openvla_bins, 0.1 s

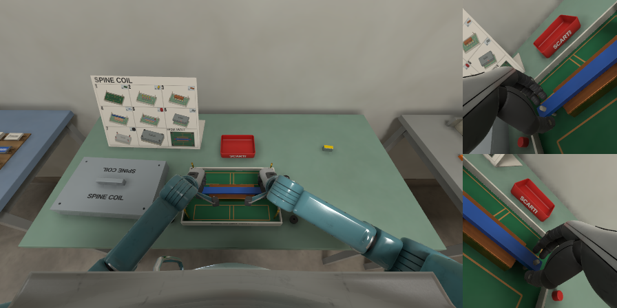R 114 127 665, 0 60 80, 1 -80 60, 34, tips 15 22 124, 24 71 125, 6 72 125. L -110 126 665, 0 60 80, -1 80 -60, 34, tips 15 -22 124, 24 -72 126, 6 -71 125. Base. Head 0 53. Camera 667, 0 -60 -80

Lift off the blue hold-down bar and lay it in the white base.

128 128 128 128 128 128 86 128 131 128 128 126 128 128 126 128 128 128 128 128 128 128 86 128 126 128 127 130 128 128 130 128 128 128 128 128 128
